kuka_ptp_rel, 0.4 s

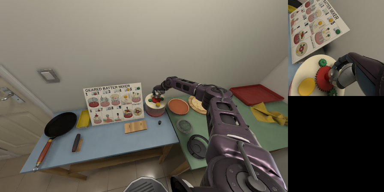R joints 73 53 -90 64 98 -39 -19, 604 -319 177, -1 -1 -100, 91 40 -1, 20, tips 12 23 104, 20 55 105, 5 56 105, -8 34 52, -17 33 47. Torso joints 761. Base. Head -21 44. Camera 128 -32 706, 67 -25 -70, -36 -93 0

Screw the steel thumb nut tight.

PTP_REL {A1 3.89, A2 -0.47, A3 -6.48, A4 11.56, A5 -38.15, A6 -9.27, A7 66.02}
GRIP(4.8)
SET_ring({ring_x 0.1, ring_y 0.0, ring_z -1.4})
SET_little({little_x -0.3, little_y -0.5, little_z -1.9})
SET_torso({t1 -1.8})
